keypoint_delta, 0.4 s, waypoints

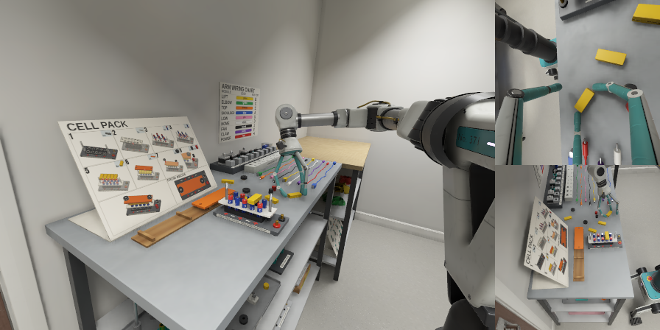R 195 304 747, 17 91 -37, -38 41 83, 72, tips 0 -43 199, 36 21 199, -37 21 199. Base. Camera 325, 1 27 96, 100 -5 0

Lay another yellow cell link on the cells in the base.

R500502500495505510505494489t500505500i495497500m505497500 B500500500
